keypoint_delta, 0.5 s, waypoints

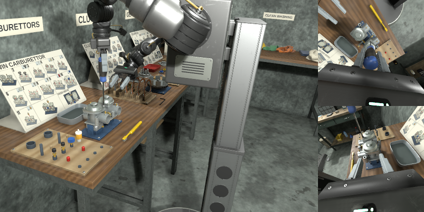R -173 420 1186, -33 42 -84, -93 0 37, 48. L -201 288 1021, 4 100 2, 29 0 -96, 33. Base. Camera 1428, 3 40 92, 100 -6 0

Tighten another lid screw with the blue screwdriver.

R499499500502502502502502501 L500502500499500550491501462 B500500500
